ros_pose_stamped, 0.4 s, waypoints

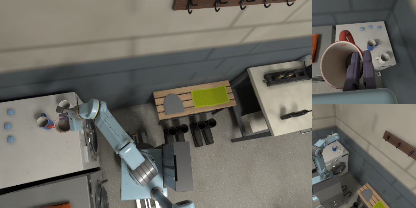R 441 -247 541, 87 4 -48, 16 -96 21, 7. Base. Camera 127 -38 1446, -14 -29 -95, -99 3 14
pose: {position: {x: 0.4410, y: -0.2471, z: 0.5413}, orientation: {x: 0.852, y: 0.125, z: 0.505, w: 0.049}}
gripper: {position: 0.0071}
base: {forward: 0.0000, left: 0.0000, turn_left: 0.000}

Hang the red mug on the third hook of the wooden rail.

pose: {position: {x: 0.4408, y: -0.2468, z: 0.5421}, orientation: {x: 0.852, y: 0.124, z: 0.506, w: 0.048}}
gripper: {position: 0.0000}
base: {forward: 0.0019, left: -0.0138, turn_left: -0.179}
